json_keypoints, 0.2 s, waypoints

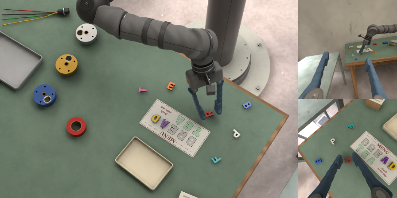R 525 -309 862, 46 0 -89, 1 -100 0, 35. L 416 105 1029, 56 -83 -7, -80 -51 -32, 124. Camera 1026 -619 2265, -39 10 -91, 33 94 -4
{"right": {"points": [469.0, -308.6, 968.1, 524.3, -281.2, 861.6, 524.8, -336.0, 861.8]}, "left": {"points": [348.4, 204.3, 1037.2, 358.2, 68.2, 1006.1, 473.0, 142.4, 1051.5]}}

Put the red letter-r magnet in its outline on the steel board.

{"right": {"points": [467.8, -305.3, 967.1, 524.0, -279.2, 860.7, 522.7, -334.0, 860.7]}, "left": {"points": [348.3, 204.2, 1037.3, 358.0, 68.1, 1006.2, 472.8, 142.1, 1051.7]}}
